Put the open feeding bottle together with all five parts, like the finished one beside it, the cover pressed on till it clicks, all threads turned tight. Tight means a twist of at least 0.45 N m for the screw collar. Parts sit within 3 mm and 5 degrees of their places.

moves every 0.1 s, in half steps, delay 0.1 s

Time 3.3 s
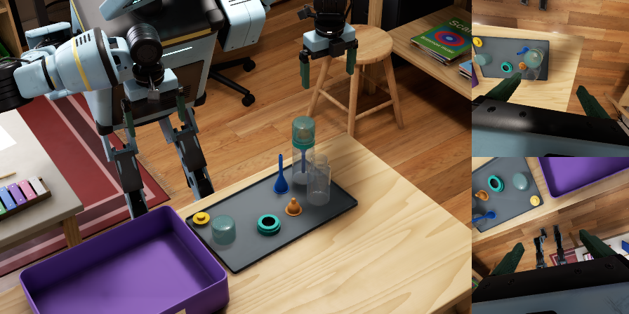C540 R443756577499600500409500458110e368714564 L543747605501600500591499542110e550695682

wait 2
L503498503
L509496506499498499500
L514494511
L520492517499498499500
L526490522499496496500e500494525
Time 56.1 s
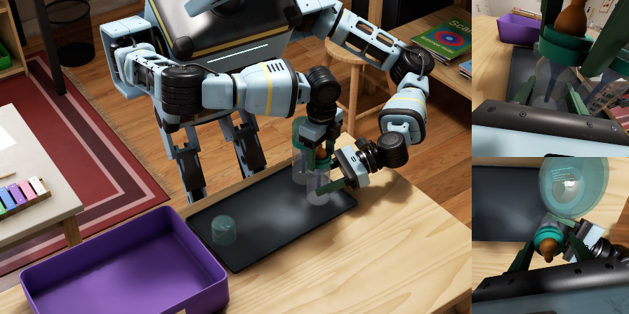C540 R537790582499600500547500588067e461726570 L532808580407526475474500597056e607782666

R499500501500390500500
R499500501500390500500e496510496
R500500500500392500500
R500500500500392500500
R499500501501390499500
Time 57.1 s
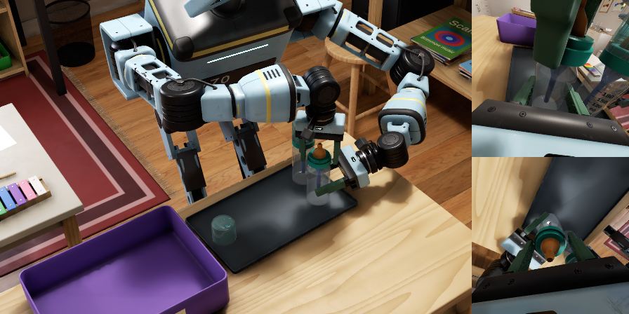C540 R536790582499600501400499498067e460733567 L532808580407526475474500597056e607782666

R499500499500392500500
R499500499500406500500
R500500500500424500500
R500500500500452500500
R500500500500478500487
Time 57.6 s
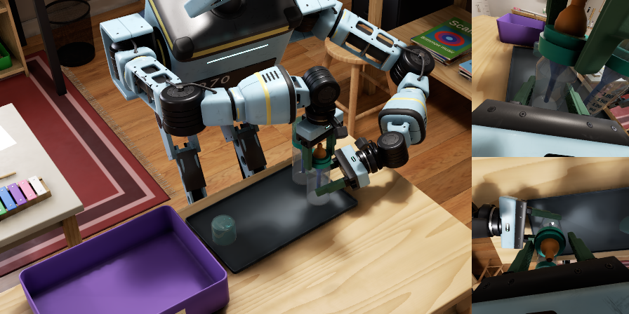C540 R536790581499600501428500430067e460736567 L532808580407526475474500597056e607782666

hold
hold
R500500500500500500496
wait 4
R500500500500520500490
R500502500500544500500
R500502500500572500500
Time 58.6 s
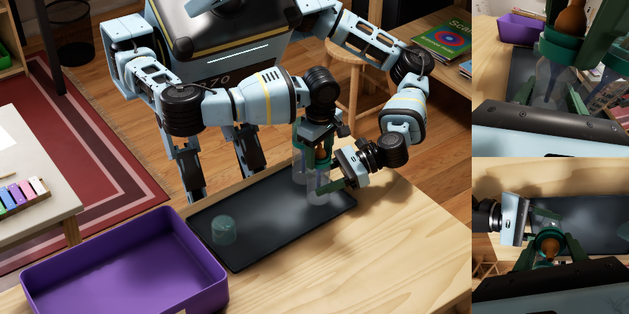C540 R536790582499600501425500434056e460736567 L532808580407526475474500597056e607782666

R500500500500594500500e499486501
R500500500500604500500
R500500500500606500500
R500502500500606500500
R500502500501606501500
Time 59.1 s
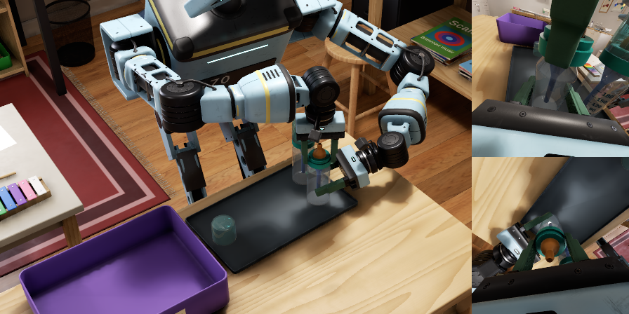C540 R536790581500600500402500518056e460733567 L532808580407526475474500597056e607782666

R500500500501606501500
R500500500500606500500e499480504
R500500500500606500500
R500500500500606500500
R500502500503606500500
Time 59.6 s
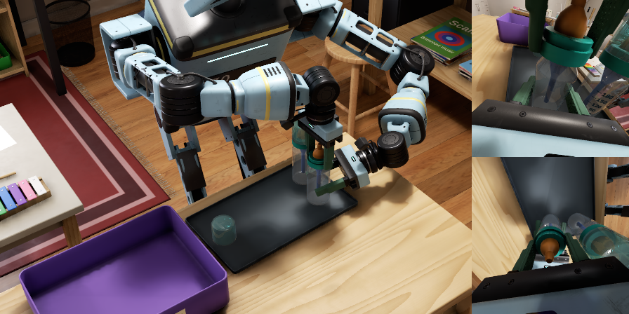C540 R536790581500600499462500593056e460729568 L532808580407526475474500597056e607781666

R500500500501608499500
R501500501501606499500
R501500501501606499500
R501502501501606499500e500482506
R501502501501608499500
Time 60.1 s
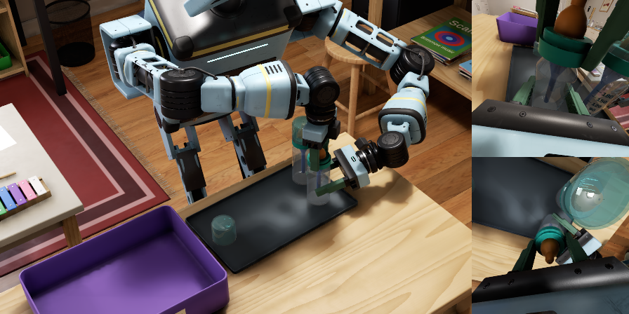C540 R536791581499600499558501582056e460725570 L532808580407526475474500597056e607781666

R501502501501608499500
R501502501501606499500
R500502500501600499500
R501502501501594499500e500480508
R501502501501580499500
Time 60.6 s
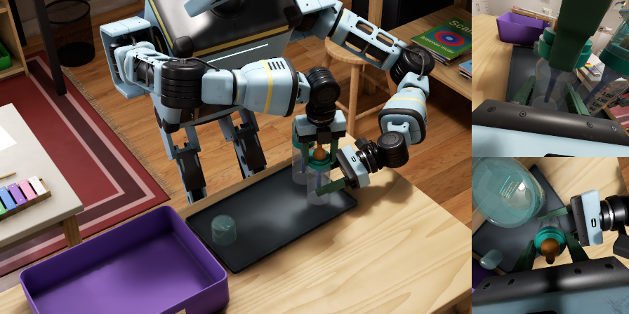C540 R536791581499600500600501498056e461721572 L532808580407526475474500597056e607781666

R501502501501568499500
R500502500500558497500 L500498497
R501502499499548499500
R500502500500530500500
R500502500500516500500
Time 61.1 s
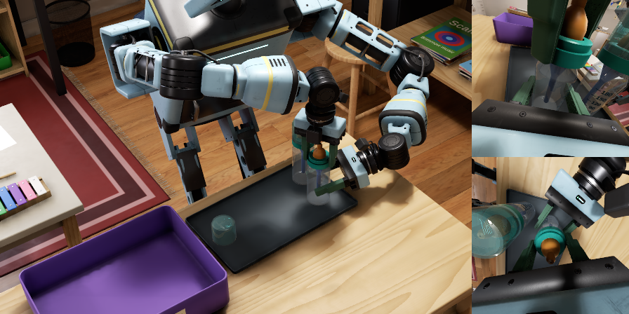C540 R536791581499600500586501449055e461718573 L532808580406526478477500597057e606782665

hold
R499502499
R499502499500506500513
hold
hold
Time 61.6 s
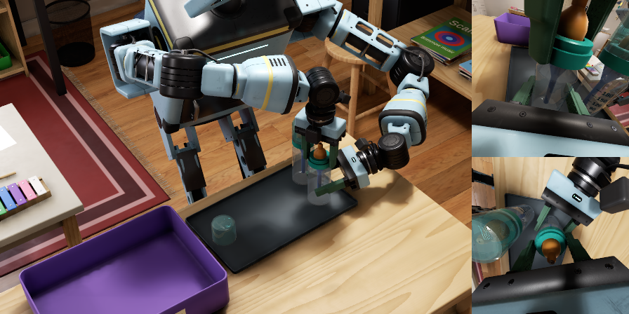C540 R536791581500600500584500446068e461718573 L532808580407526475474500597057e607782666

hold
R499496499
R493480496
R480462492
R450464477
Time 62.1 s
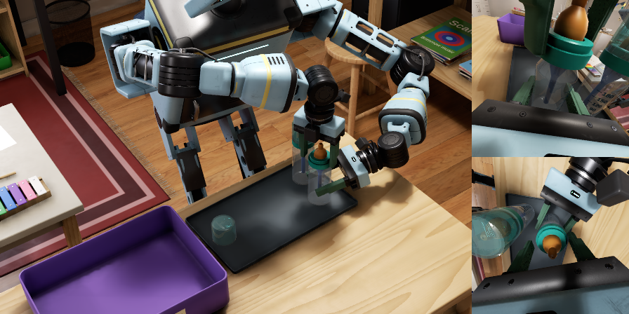C540 R534787581500600500584500445068e459716573 L532808580407526475474500597057e607782666

R420480459500498500504
R402500449
R396518446
R395532448
R396538449500498503504e405514480
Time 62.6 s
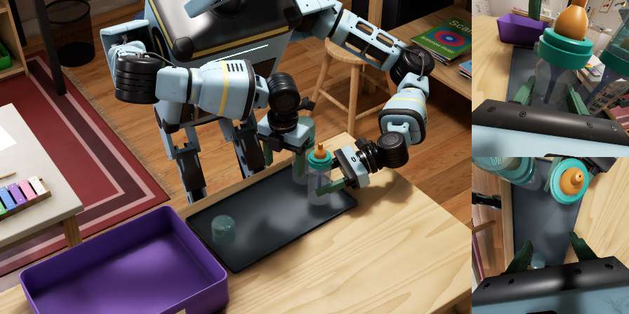C540 R509788567500600500584500446072e433715564 L532808580407526475474500597057e607782666

R398542448e405518486
R399544449e408522491
R403550450500500500500e412526495
R413550454
R436546468
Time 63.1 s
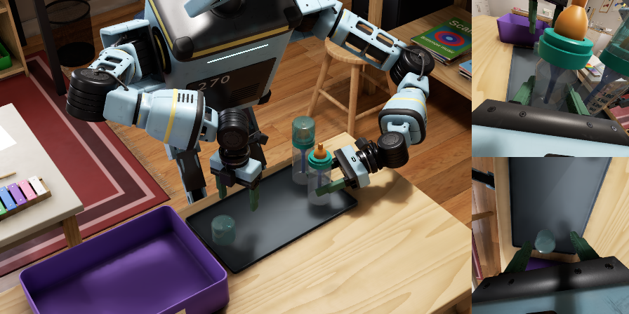C540 R482801553500600500585500447076e409722562 L532808580407526475474500597057e607782666

R462540482
R484524490
R496508496
hold
hold
R496522501500498500500
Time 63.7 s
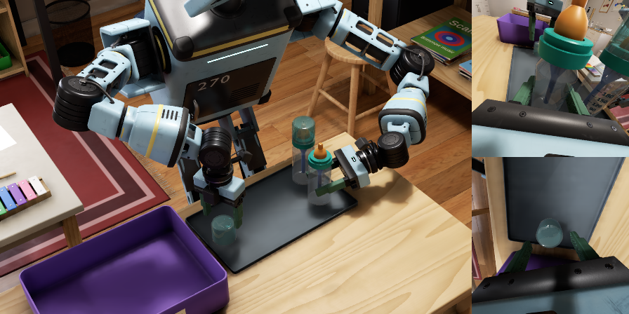C540 R477806551500600500585501447076e405725561 L532808580407526475474500597057e607782666

R492542500
R493546499
R499538499
R500524500
R500510500
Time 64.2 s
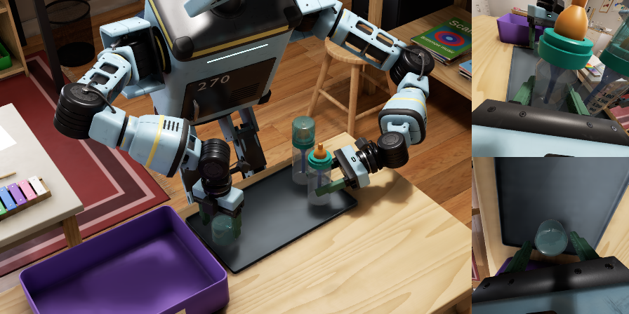C540 R476816551500600501585501447076e405730560 L532808580407526475474500597057e607782666

hold
hold
R500500500499500501479
hold
hold
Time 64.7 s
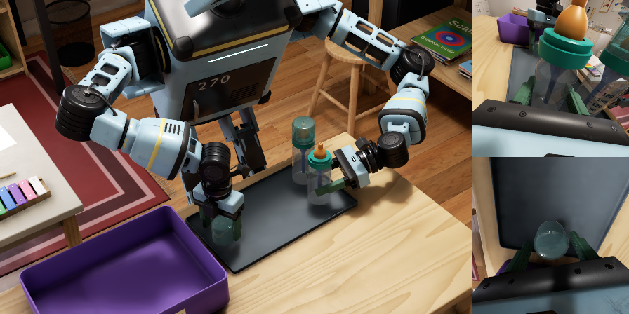C540 R476817551499600500585501447062e406730560 L532808580407526475474500597057e607782666

hold
R500500500501500499497
hold
R500500500500500500500
hold
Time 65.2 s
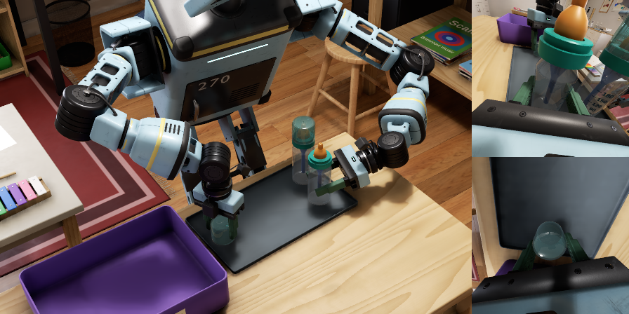C540 R476817551500600500585501447056e406730560 L532808580407526475474500597057e607782666

hold
R503476503500500500496
R510450507500500500509e502470507
R530424515500500500490e520456508
R550410523
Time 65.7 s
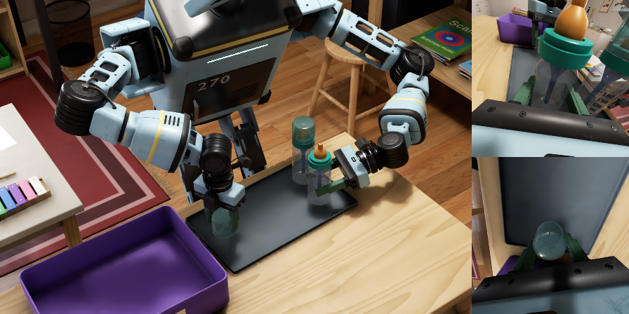C540 R477810552499600500585501447055e406727561 L532808580407526475474500597057e607782666

R567408532
R574418536
R548452525
R517484508
hold
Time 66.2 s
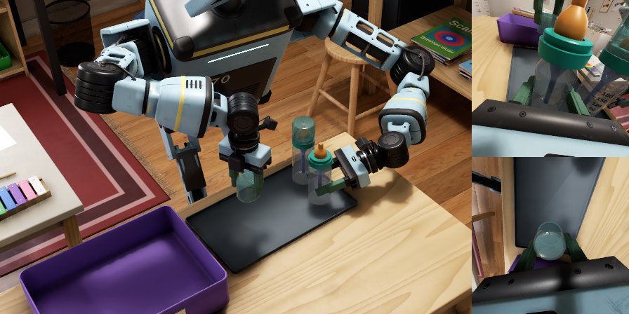C540 R492790559499600500585501447052e417716563 L532808580407526475474500597057e607782666

hold
hold
hold
hold
R514486508500498500490
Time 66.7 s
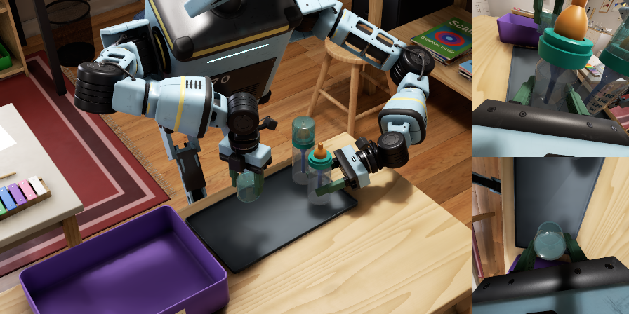C540 R492790559499600500585501447052e417716563 L532808580407526475474500597057e607782666

R533470518500496500500
R557454528499494501500
R574446536499492501500
R584440540500490500500
R588440541500490500500
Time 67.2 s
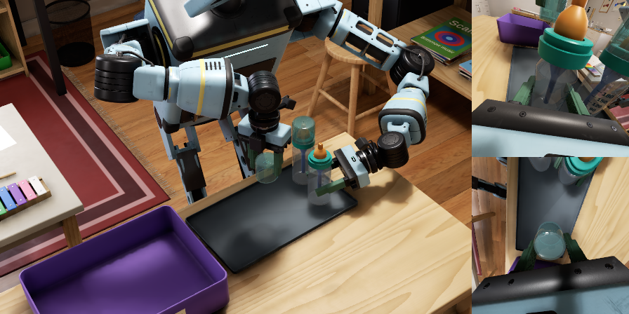C540 R508778567499600500588501453052e432711566 L532808580407526475474500597057e607782666

R590442543500490500500
R591446544500490500500
R587458543500490500500
R581474540500490500500
R557500528
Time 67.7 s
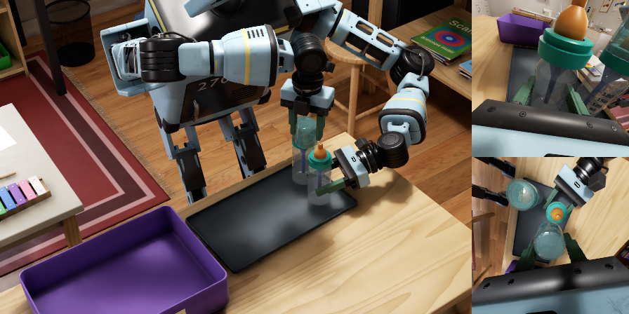C540 R530766577498600499592502460052e452708573 L532808580407526475474500597057e607782666

R533518515499496499500
R513518504
R503510500501500499500
R500504500
hold
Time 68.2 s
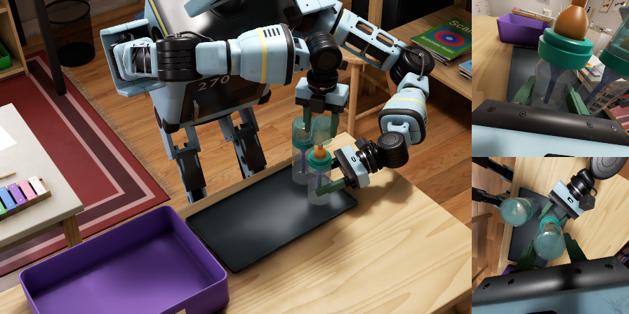C540 R537769581499600500593501463052e460710576 L532808580407526475474500597057e607782666

R500500500
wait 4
R499498499
R497496497e499490504
R497498497e497492503
R500502500
R500504500
